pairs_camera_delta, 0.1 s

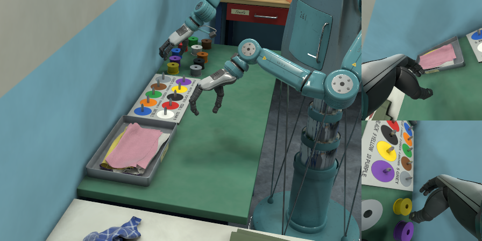R -32 -268 2153, -25 63 74, -82 26 -50, 65, tips 15 7 124, 22 86 125, 4 87 125. L 76 -35 1621, -14 88 44, 93 -3 37, 50, tips 15 -15 124, 21 -79 125, 4 -79 125. Base. Camera 917, 2 -87 -49

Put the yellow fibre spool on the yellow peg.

R: position x=+0 y=+0 z=+14 rotation rx=+0.2 ry=-0.4 rz=-0.1 grip=+1 thumb thumb_x=+0 thumb_y=+0 thumb_z=+0 index index_x=+0 index_y=+0 index_z=+0 middle middle_x=+0 middle_y=+0 middle_z=+0 | L: position x=+0 y=+0 z=+0 grip=+1 thumb thumb_x=+0 thumb_y=+0 thumb_z=+0 middle middle_x=+0 middle_y=+0 middle_z=+0 | base forward=+0 left=+0 turn_left=+0.0
